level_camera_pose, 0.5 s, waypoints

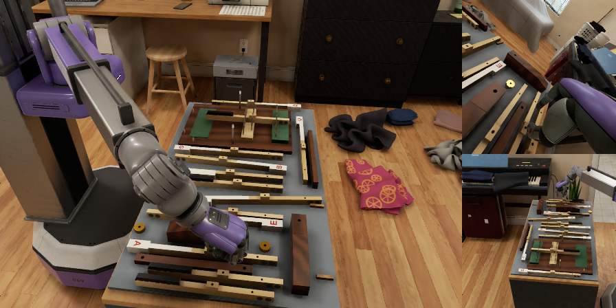R -4 570 414, 0 100 0, 99 0 -11, 14, tips 15 25 122, 15 71 123, 6 36 87, -9 32 79, -18 32 70. Base. Camera 663, 0 61 79, 100 0 0
R499643353500600500599500489014t500500500i500500500m500500500r500500500l500500500 B500500500

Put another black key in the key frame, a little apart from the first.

R496655352500600500599500488014m499500500r500500499
